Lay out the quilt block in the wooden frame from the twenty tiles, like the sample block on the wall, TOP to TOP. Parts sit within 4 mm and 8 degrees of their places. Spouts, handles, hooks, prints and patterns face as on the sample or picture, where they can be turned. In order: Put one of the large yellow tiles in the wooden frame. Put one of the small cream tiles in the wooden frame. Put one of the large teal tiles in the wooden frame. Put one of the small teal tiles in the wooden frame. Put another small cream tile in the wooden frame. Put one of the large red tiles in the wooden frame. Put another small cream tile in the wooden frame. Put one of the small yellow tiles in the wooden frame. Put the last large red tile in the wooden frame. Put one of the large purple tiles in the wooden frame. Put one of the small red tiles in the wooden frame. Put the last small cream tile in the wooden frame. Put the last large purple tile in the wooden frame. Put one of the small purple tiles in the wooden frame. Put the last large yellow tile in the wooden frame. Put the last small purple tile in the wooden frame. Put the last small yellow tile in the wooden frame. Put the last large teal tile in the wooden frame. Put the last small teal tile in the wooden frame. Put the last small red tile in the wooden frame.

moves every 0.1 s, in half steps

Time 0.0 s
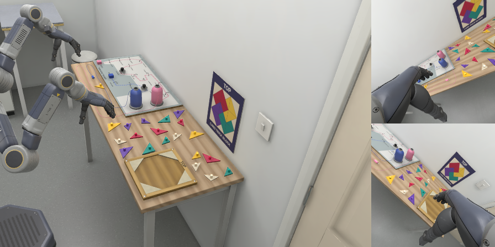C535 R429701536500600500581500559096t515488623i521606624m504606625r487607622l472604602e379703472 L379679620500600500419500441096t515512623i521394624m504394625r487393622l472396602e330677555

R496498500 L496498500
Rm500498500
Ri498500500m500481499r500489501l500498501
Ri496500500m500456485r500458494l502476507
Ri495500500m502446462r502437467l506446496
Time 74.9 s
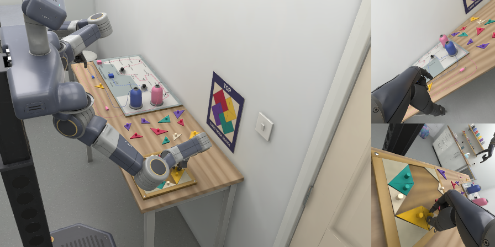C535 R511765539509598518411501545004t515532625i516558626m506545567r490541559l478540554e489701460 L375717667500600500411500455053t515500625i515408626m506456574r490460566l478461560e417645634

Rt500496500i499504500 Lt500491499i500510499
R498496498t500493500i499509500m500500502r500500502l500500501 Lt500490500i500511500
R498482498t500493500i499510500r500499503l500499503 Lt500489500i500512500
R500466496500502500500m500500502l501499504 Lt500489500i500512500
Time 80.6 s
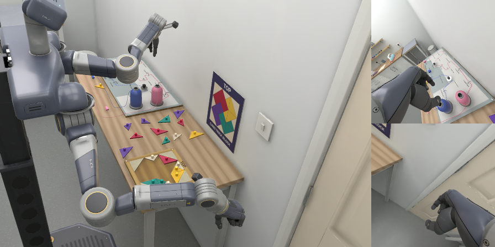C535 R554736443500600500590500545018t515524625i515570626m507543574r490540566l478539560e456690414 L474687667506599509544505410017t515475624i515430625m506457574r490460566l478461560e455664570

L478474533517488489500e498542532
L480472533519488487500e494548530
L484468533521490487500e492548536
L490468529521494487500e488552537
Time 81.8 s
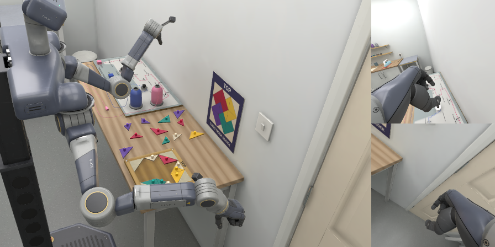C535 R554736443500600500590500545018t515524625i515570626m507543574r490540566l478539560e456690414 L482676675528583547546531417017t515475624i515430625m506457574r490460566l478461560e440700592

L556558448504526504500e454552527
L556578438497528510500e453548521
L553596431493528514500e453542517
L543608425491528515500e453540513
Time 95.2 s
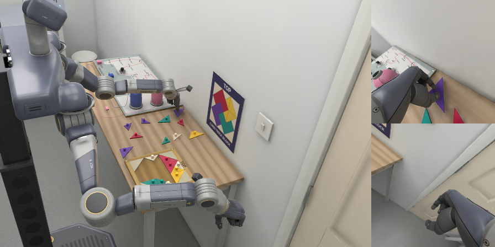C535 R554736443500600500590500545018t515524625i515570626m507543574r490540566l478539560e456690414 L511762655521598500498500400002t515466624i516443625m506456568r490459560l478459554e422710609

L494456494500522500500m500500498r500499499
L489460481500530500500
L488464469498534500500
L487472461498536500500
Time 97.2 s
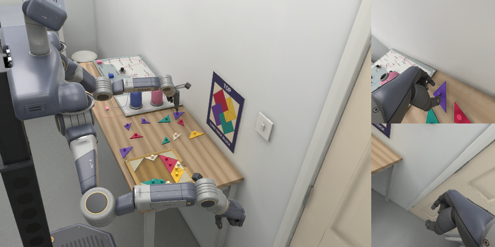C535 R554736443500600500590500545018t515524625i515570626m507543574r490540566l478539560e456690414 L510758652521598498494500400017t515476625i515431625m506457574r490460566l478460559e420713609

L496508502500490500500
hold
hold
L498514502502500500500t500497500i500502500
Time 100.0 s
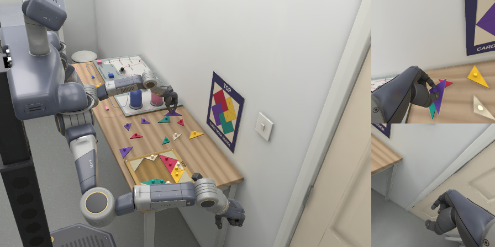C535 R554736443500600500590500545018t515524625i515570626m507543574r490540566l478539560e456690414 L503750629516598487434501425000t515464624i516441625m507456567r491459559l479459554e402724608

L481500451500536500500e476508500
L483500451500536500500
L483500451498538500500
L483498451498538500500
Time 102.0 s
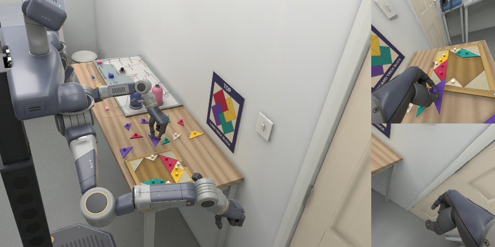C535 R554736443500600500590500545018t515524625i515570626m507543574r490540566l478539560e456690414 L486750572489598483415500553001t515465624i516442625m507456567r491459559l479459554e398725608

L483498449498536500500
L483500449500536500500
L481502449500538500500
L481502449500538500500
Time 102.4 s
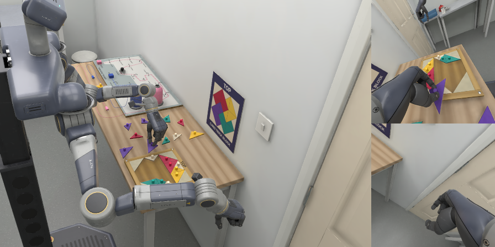C535 R554736443500600500590500545018t515524625i515570626m507543574r490540566l478539560e456690414 L482750561484598486433500575001t515465624i516442625m507456567r491459559l479459554e404723608

L483504449498536500500
L483506449498536500500
L481510451500536500500
L481512453500536500500e536484494
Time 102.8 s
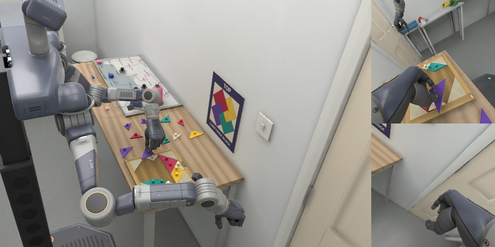C535 R554736443500600500590500545018t515524625i515570626m507543574r490540566l478539560e456690414 L479752550481598491457500590001t515465624i516442625m507456567r491459559l479459554e411720607

L485516459500532500500
L488520469500528500500
L491520481498520500500
L495516492498514500500
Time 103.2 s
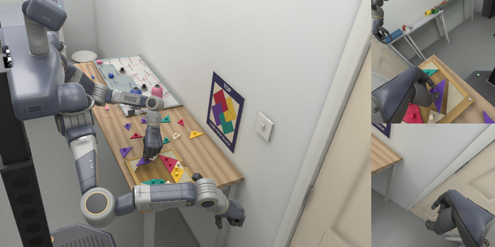C535 R554736443500600500590500545018t515524625i515570626m507543574r490540566l478539560e456690414 L477756543479598495476500597001t515465624i516442625m507456567r491459559l479459554e416718605

L496508496
L498502500500502498500
hold
hold
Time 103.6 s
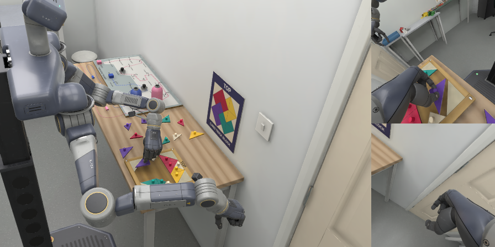C535 R554736443500600500590500545018t515524625i515570626m507543574r490540566l478539560e456690414 L477757542480598495480500598001t515465624i516442625m507456567r491459559l479459554e417718604

L496500502498490502500
L494502502496482506500
L494514504498486504500
L496524502
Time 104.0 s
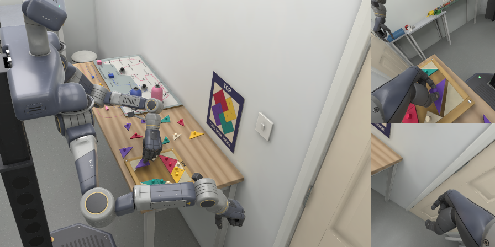C535 R554736443500600500590500545018t515524625i515570626m507543574r490540566l478539560e456690414 L476759542478597492471501596001t515465624i516442625m507456567r491459559l479459554e414720604

L498528500
L498524500
L494516502
L490506503
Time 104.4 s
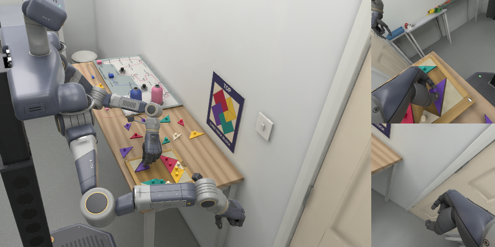C535 R554736443500600500590500545018t515524625i515570626m507543574r490540566l478539560e456690414 L476764542478597492471501596001t515465624i516442625m507456567r491459559l479459554e413721603

hold
hold
hold
L498500502t501496499i500504499
L498502502t500499500i500501500
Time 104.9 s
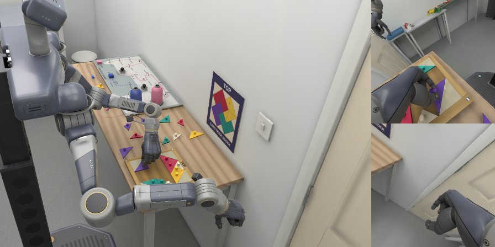C535 R554736443500600500590500545018t515524625i515570626m507543574r490540566l478539560e456690414 L475764543478597492471501596001t516465624i516441625m507456567r491459559l479459554e412722603

Lt500501500i500499500
Lt500502500i500498500
Lt500503500i500497500
L496496500t500504500i499496500
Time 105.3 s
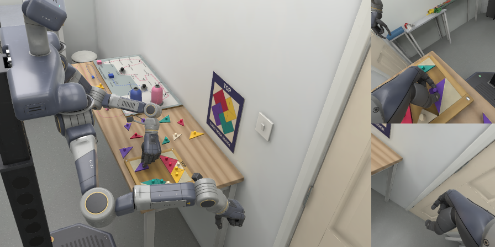C535 R554736443500600500590500545018t515524625i515570626m507543574r490540566l478539560e456690414 L475765543478597492471501596005t516467624i516439626m507456567r491459559l479459554e412722603

L496482500t500509500i499491500m500500502r500500502l500500502
L498466504500498500500m500501504
L496456524500492496500m500502504
L495452546502486494500m500501503r499500502l500500502e476498526
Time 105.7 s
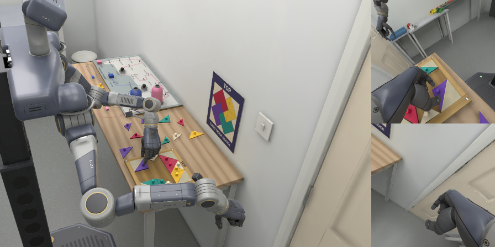C535 R554736443500600500590500545018t515524625i515570626m507543574r490540566l478539560e456690414 L475757546480598492467501594016t515475624i515431626m507458571r490459561l479459556e411722604

L493462572503480492500m500500502e460502529
L492476592505478492500m500499502r500500502l500500502
L487488599505476492500r500500502
L483494601505476492500m500499502r500500502l500501501
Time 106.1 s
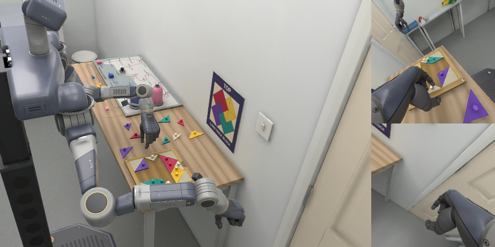C535 R554736443500600500590500545018t515524625i515570626m507543574r490540566l478539560e456690414 L474753566488599492451501587017t515476624i515430626m507457573r490459564l478459558e400723609

L475498599507474490500
L470502596509474491500r500501501
L462506594509474493500r500501501l501501501e435516488
L456508589507476492500
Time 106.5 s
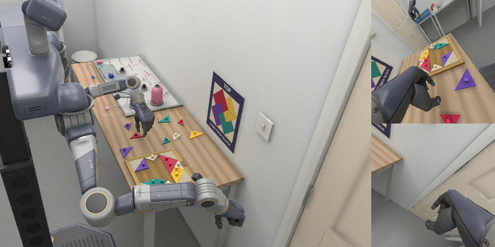C535 R554736443500600500590500545018t515524625i515570626m507543574r490540566l478539560e456690414 L467753587496600495435501576017t515476624i515430626m507457574r490460566l479461559e385728607

L457514577506478494500
L462520562506480496500
L473526540506484496500
L484526523504490496500
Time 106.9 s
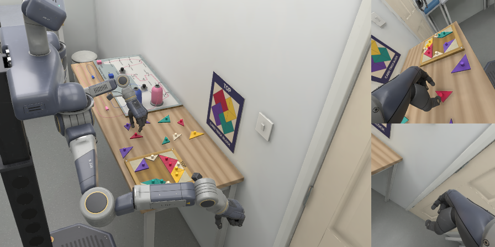C535 R554736443500600500590500545018t515524625i515570626m507543574r490540566l478539560e456690414 L461758598500600499425501566017t515476624i515430626m507457574r490460566l479461559e375732598

L493516510
L496504504502498500500
hold
hold
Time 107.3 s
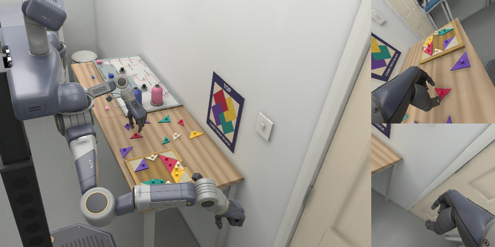C535 R554736443500600500590500545018t515524625i515570626m507543574r490540566l478539560e456690414 L460759599500600500424500565017t515476624i515430626m507457574r490460566l479461559e374733596

L498514500t499496500i500505500
L498528500500502502500t500488500i501513500
L498532500t500491500i501510500
L498526500500500500500t501495499i501506499m500500499r500500499l500500499
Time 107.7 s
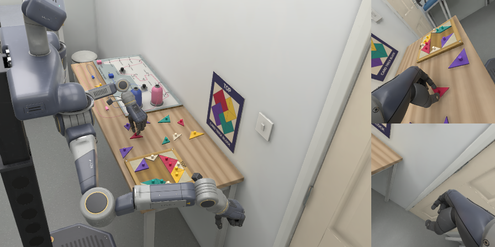C535 R554736443500600500590500545018t515524625i515570626m507543574r490540566l478539560e456690414 L460765599499600500425500566003t515467624i516441626m507457574r490460566l479461559e374733594

L496514500t500498500i500503500m499500500r500500501l500500501
L496504500t500499499i500503499r500499500l500500501
Lt500495499i501506498m500500498r500499498l500499498
Lm500500497r500500497l501500497
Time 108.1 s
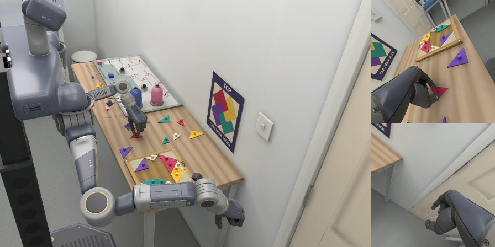C535 R554736443500600500590500545018t515524625i515570626m507543574r490540566l478539560e456690414 L460766599500600500425500566002t515466624i516443625m506456573r490459565l478461558e374734593

Lt500494499m500500497r500500497l501500497
Lm500500497r500500497l501500498
L498496500m500500497r500500497l500500498
L498482502m500500497r500500497l500499498
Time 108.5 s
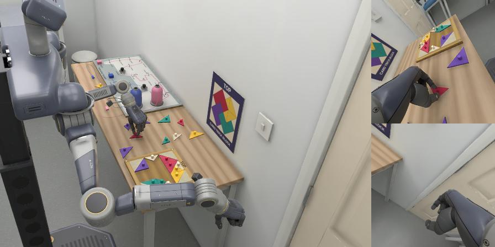C535 R554736443500600500590500545018t515524625i515570626m507543574r490540566l478539560e456690414 L460766599499600500425500566001t515466624i516443625m506456569r490460561l479461555e374734593

L498466502500498500500
L504460500500490500500
L516460497500478500500m500500498r500499499l500499499
L536466494500470500500
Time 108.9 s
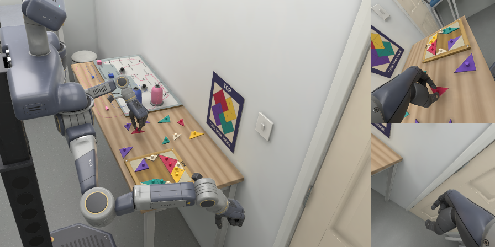C535 R554736443500600500590500545018t515524625i515570626m507543574r490540566l478539560e456690414 L463757598499600500418499557001t515466624i516443625m506456567r490459559l478459554e375733595

L555472494500464500500e522490528
L565480492500462498500e530488530
L567486488500462498500
L567490484500462498500
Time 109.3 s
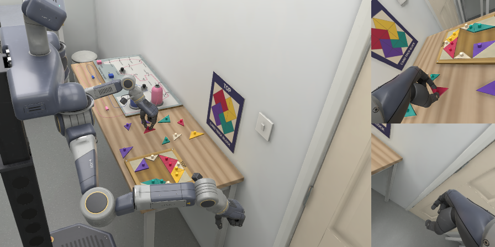C535 R554736443500600500590500545018t515524625i515570626m507543574r490540566l478539560e456690414 L478753596499600500405499532001t515466624i516443625m506456566r490459559l478459553e381731601

L563492482500462498500
L557496480500460498500
L552498477500460498500
L546498475500462498500
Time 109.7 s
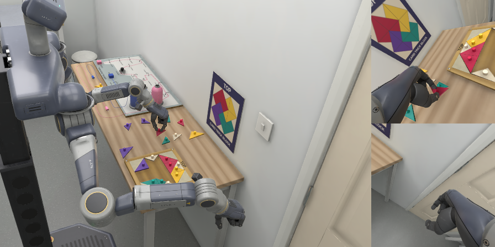C535 R554736443500600500590500545018t515524625i515570626m507543574r490540566l478539560e456690414 L491752591500600500400500503001t515466624i516443625m506456566r490459559l478459553e391729603

L538498470500462500500t501495498
L528500464500462500500
L523498461500462498500
L515500457500460498500
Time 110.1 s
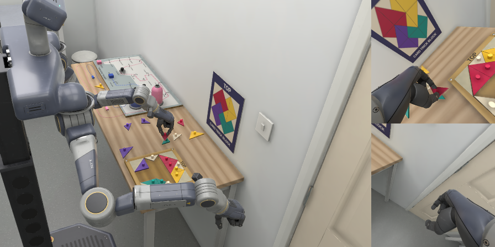C535 R554736443500600500590500545018t515524625i515570626m507543574r490540566l478539560e456690414 L497752583500600500403500475001t515465624i516443625m506456566r490459559l478459553e400728601

L509500453500460498500
L501500448500462500500
L494500445500462500500e539492481
L488502443500462500500
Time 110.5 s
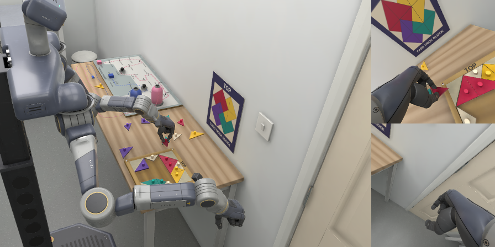C535 R554736443500600500590500545018t515524625i515570626m507543574r490540566l478539560e456690414 L498753572500600500415500448001t515466624i516443625m506456566r490459559l478459553e408727596

L482504439500462500500
L478506436500462500500
L476508436500462500500
L478508444500466498500
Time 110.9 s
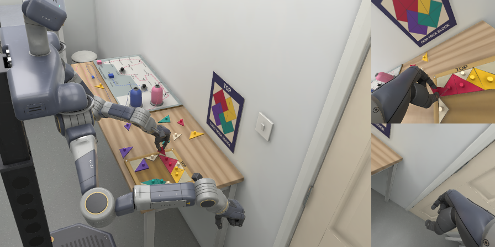C535 R554736443500600500590500545018t515524625i515570626m507543574r490540566l478539560e456690414 L493754558500600500433500426001t515466624i516443625m506456566r490459559l478459553e416726587

L479510455498472500500
L486512471498478500500
L491512483500484500500
L494508494
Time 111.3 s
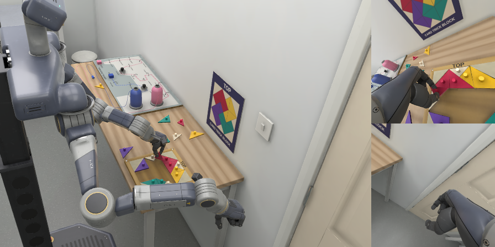C535 R554736443500600500590500545018t515524625i515570626m507543574r490540566l478539560e456690414 L491757552500600501444501417001t515466624i516443625m506456566r490459559l478459553e419725581

Lt502495499
hold
hold
L496514502498494500500
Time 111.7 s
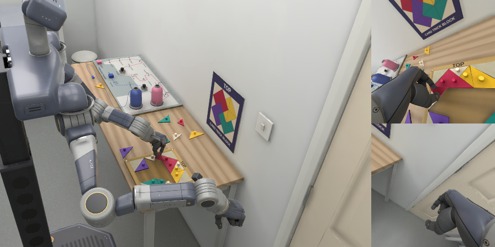C535 R554736443500600500590500545018t515524625i515570626m507543574r490540566l478539560e456690414 L491758552500600500445500417001t516466624i516443625m506456566r490459559l478459553e419725581

L496528502496490498500
L496530500
L496524502
L495514512
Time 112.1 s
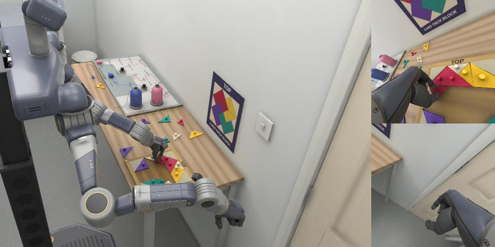C535 R554736443500600500590500545018t515524625i515570626m507543574r490540566l478539560e456690414 L491764552501600499448499414001t516466624i516443625m506456566r490459559l478459553e417726580

L495506520
hold
hold
L498498502
hold
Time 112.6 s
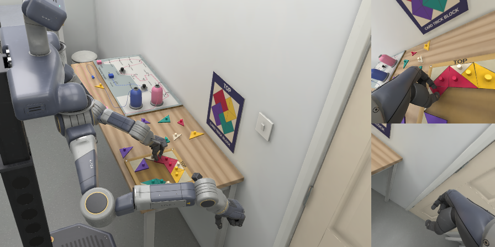C535 R554736443500600500590500545018t515524625i515570626m507543574r490540566l478539560e456690414 L491764554501600499448500415001t516466624i516443625m506456566r490459559l478459553e416727581

Lt500496499i500503499
L498500502t500499500i500501500
Lt500501500i500499500
Lt500502500i500498500
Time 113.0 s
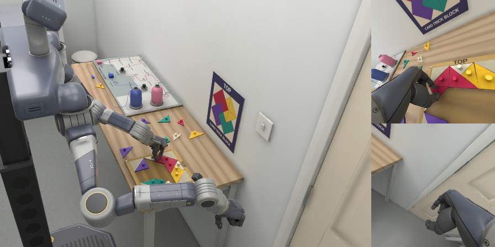C535 R554736443500600500590500545018t515524625i515570626m507543574r490540566l478539560e456690414 L491764554501600499448500415003t516467624i516442625m506456566r490459559l478459553e416727581

L496500500t500503500i500497500
Lt500504500i499496500
L498498500t499507500i499491500m500501503r500500502l500500502
L498482502t499506500i499492500m500502504r500500503l500500503
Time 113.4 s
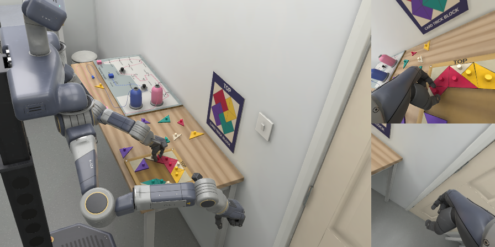C535 R554736443500600500590500545018t515524625i515570626m507543574r490540566l478539560e456690414 L491764554501600499448500415012t516473624i515434625m506457568r490459560l478459555e416727581

L500464506m500502504r500500504l500502505e516490507
L506454524500502500500t500502500m500500502l501502503e515488517
L515452547500506500500i500499500m500500502r500500502l501501503
L523464574500508502500t500501500r500500502
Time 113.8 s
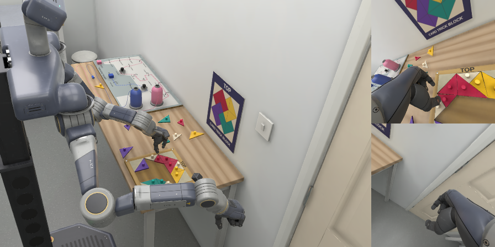C535 R554736443500600500590500545018t515524625i515570626m507543574r490540566l478539560e456690414 L493755561501600499446499416016t515475624i515431625m506458571r490459564l479461559e418725585

L532478594500508500500m500500502l500500501
L535488603500510500500m500499502r500501501
L535496603502510500500r500501501
L535502603502510500500
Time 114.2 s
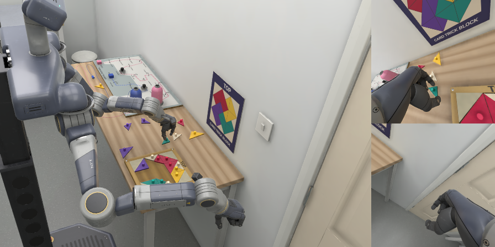C535 R554736443500600500590500545018t515524625i515570626m507543574r490540566l478539560e456690414 L501753583500600499440499420017t515476624i515430625m506458573r490460566l479461560e416724593

L533506600500510500500m500499501e497486538
L528512588500508498500e498486534
L523518574502506498500
L515524549502506500500
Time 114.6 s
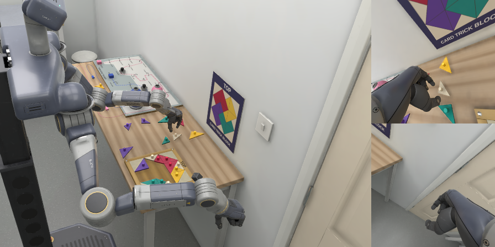C535 R554736443500600500590500545018t515524625i515570626m507543574r490540566l478539560e456690414 L508756601499600500435500424017t515476624i515430625m506457574r490460566l479461560e415721600

L508526527500504500500
L501516512
hold
hold
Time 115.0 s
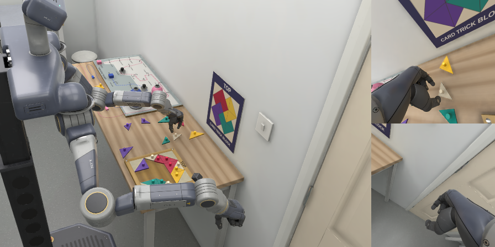C535 R554736443500600500590500545018t515524625i515570626m507543574r490540566l478539560e456690414 L508759604499600500434499425017t515476624i515430625m506457574r490460566l479461560e414722600

hold
L502514496500500498500t500496500i500504500
L506530494t500489500i501512500
L502532496t500489500
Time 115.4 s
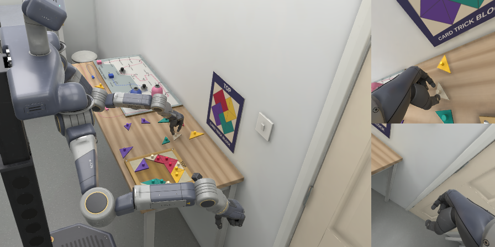C535 R554736443500600500590500545018t515524625i515570626m507543574r490540566l478539560e456690414 L509764603500600500434500425007t515469624i516438626m506457574r490460566l479461560e414722599

L498524498t500497499i500503499
L498514500t500495498i500505498m500500497r500500498l500500498
Lt500499500i500502500m499500500r499500500l501500500
L498498500t500496499i501506499m500500499r500500499l500500499
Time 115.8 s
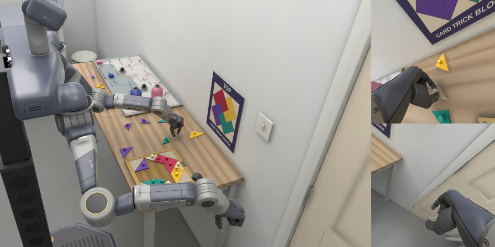C535 R554736443500600500590500545018t515524625i515570626m507543574r490540566l478539560e456690414 L510766603500600500434500425002t515466624i516441625m506457573r490460565l479461559e414722599

Lm500500497r500500497l500500498
hold
Li500504499m500500497r500500497l501499497
L498496502m500500497r500499497
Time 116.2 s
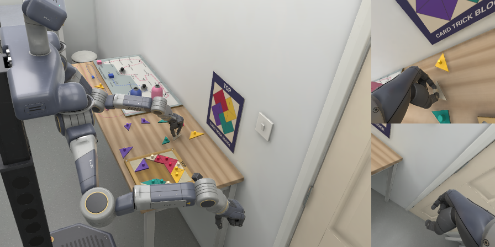C535 R554736443500600500590500545018t515524625i515570626m507543574r490540566l478539560e456690414 L510766603500600500434500425002t515466624i516443625m506456569r490460561l479460556e414722599

L498480502t501495499m500500497l500499498
L496464500500502500500
L496456496500512500500
L495456490500522500500
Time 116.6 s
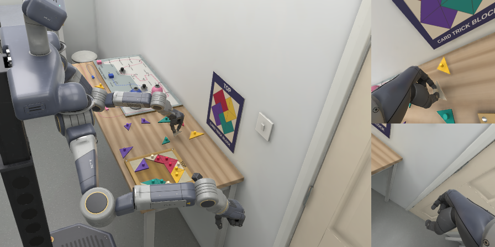C535 R554736443500600500590500545018t515524625i515570626m507543574r490540566l478539560e456690414 L510759602500600500430500429001t515466624i516442625m506456567r490459560l478460554e414722600

L491460479500530500500
L488468465500534500500
L487476457500536500500e487504511
L485482453500538500500e487504509
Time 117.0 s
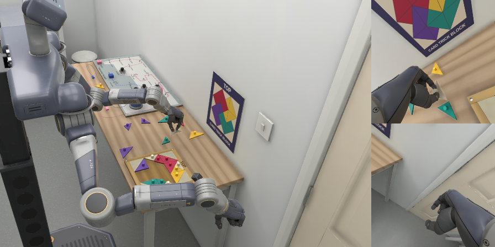C535 R554736443500600500590500545018t515524625i515570626m507543574r490540566l478539560e456690414 L507753594500600500414500449001t515466624i516442625m506456567r490459560l478460554e411723601

L485488453500538500500e486504503
L483494451500536500500e486506501
L483498451500536500500
L483498451500538500500
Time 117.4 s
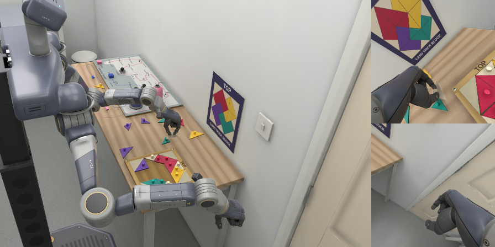C535 R554736443500600500590500545018t515524625i515570626m507543574r490540566l478539560e456690414 L504751583500600501403500475001t515466624i516442625m506456567r490459560l478460554e408724602

L481498451498538500500
L479500451498536500500
L477498450500536500500
L477498450500538500500
